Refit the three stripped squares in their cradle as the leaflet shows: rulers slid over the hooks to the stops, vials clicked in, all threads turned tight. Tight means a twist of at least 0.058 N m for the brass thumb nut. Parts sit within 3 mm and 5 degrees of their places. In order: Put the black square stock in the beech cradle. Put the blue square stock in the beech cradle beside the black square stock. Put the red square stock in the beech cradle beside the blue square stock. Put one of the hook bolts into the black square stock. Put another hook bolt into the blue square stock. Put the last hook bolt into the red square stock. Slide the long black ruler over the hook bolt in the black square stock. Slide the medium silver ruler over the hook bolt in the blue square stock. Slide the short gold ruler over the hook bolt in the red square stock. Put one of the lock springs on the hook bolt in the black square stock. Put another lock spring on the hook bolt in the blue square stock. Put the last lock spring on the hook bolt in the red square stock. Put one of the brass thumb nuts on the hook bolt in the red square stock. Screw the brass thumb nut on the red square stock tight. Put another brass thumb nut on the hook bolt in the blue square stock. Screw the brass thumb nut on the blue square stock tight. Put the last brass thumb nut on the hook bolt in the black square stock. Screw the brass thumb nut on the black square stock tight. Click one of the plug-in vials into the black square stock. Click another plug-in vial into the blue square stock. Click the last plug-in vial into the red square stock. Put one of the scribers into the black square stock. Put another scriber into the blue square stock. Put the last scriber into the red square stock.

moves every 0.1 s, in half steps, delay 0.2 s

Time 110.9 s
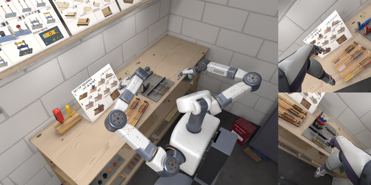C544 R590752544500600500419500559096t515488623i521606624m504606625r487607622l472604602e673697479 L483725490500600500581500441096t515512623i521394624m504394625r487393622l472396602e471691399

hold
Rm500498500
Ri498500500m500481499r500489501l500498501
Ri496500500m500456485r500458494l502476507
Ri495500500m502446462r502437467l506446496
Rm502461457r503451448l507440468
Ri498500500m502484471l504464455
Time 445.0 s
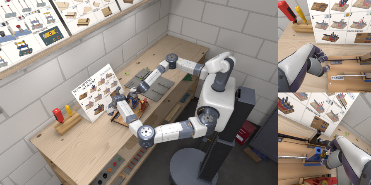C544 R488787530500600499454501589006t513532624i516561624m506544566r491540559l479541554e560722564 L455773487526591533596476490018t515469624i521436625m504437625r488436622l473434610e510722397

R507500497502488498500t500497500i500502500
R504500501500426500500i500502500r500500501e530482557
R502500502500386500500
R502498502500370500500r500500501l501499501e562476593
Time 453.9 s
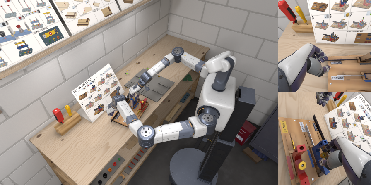C544 R489787530500600500407500463009t515529625i515565626m506543573r490540565l479539559e576716584 L455773487526591533596476490018t515469624i521436625m504437625r488436622l473434610e510723397

R498500500500556500500t501507498i501494499m500500498r500500498l500500499
R498500500500572500500t501509498i501492498m500500497r500500497l501500497
R498500500500586500500i501493498
R498500498500602500500m500500497r500500497e462504462
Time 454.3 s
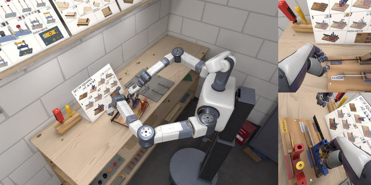C544 R488787530500600500402500482006t514532624i516562625m506544572r490540565l479539559e575716583 L455773487526591533596476490018t515469624i521436625m504437625r488436622l473434610e510723398

R499500496500616500500t504508498m500500497r500500497l500500498
R499500496502626500500m500500497l500500498e433508422
R497500495502630500500t507508498m500500497r500501497l500501498
R497500495502632500500e430520395
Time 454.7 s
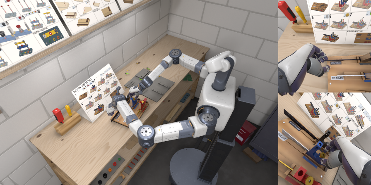C544 R488787531501600499412501548005t511532624i516560624m506544568r490540561l479540555e566718573 L455773487526591533596476490018t515469624i521436625m504437625r488436622l473434610e510723398

R499500494502610498500t504504499i500498499r500500499l500500499
R501498492502566498500t501500500i500501500m500500501r500499501l500499501
R503500494502506498500t502497500i500502500
R503500496500448500500t502495500i500503500r500500501
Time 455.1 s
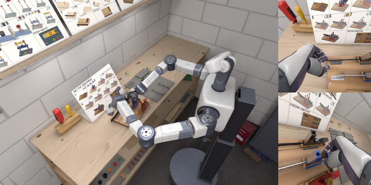C544 R488787530500600500472500596004t509534623i516561624m506544566r490540559l478540553e557721558 L455773487526591533596476490018t515469624i521436625m504437625r488436622l473434610e510723398

R504500501500410500500m500500501e538476568
R504498503500394500500i500501500
R502500502500390500500t502498501i500501501m500500502r500500502l501500502
R500502500500392500500i499501501m500499503l501500503e557488574 Le500500500
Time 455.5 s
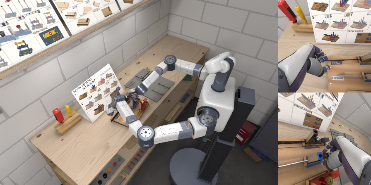C544 R488787529500600500440500580011t511528623i516564625m506544568r490540560l478539554e562718568 L454773487526591533596476490018t515469624i521436625m504437625r488436622l473434610e510723397

R500500500500412500500t503499501i499502501m500500505r500500502l501500504
R500498500500448502500r500500502l500500502
Ri500501500m500500502r500500502l500500502
R500500500498496500500m500500502r500500502
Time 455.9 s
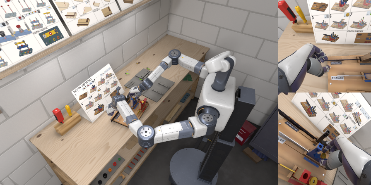C544 R489787530500600501404500528013t514527624i515567626m506543572r490540563l479539558e571716579 L454773487526591533596476490018t515469624i521436625m504437625r488436622l473434610e510723397

Rr500500502
hold
Rt501506500i500494500r500501501
hold
